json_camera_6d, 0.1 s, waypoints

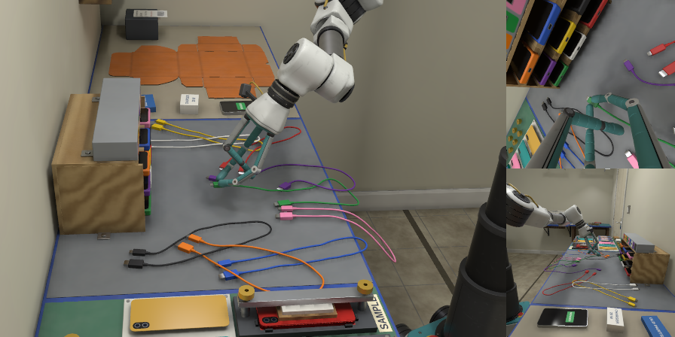R -67 22 1307, -58 76 29, 79 42 45, 35, tips 0 54 154, 10 2 198, -8 2 197. Base. Camera 1596, 5 -86 -50
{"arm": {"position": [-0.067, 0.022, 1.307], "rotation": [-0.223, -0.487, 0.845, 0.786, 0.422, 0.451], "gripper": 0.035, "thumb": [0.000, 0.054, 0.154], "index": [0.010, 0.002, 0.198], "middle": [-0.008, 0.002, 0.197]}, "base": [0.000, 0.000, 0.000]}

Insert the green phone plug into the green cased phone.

{"arm": {"position": [-0.140, 0.060, 1.289], "rotation": [-0.150, -0.479, 0.865, 0.804, 0.450, 0.389], "gripper": 0.020, "thumb": [0.000, 0.053, 0.154], "index": [-0.004, 0.001, 0.192], "middle": [0.005, 0.000, 0.192]}, "base": [0.000, -0.001, 0.000]}
